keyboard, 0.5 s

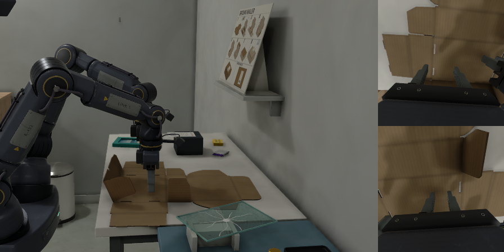R -105 465 1199, 1 100 0, 8 0 -100, 30. L -143 422 1347, 0 100 0, 8 0 -100, 64. Base. Camera 496, 1 22 98, 100 -3 0

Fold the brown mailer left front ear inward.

R> a28 f11 w16 k1 z76 L> a85 r24 w48 x64
